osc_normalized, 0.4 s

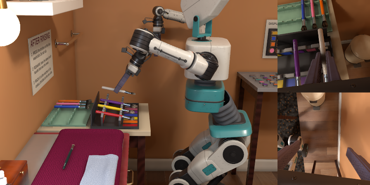R 339 -414 214, 0 0 -100, 0 -100 0, 128. L 489 76 95, 55 9 -83, 16 -99 0, 13. Base. Camera 94 1713 580, 16 -95 -28, -99 -17 1

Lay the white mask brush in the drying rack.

[0.000, 0.000, 0.000, 0.000, 0.000, 0.000, -1.00, 0.001, 0.006, -0.187, -0.004, -0.012, 0.003, 1.00, 0.000, 0.000, 0.000]
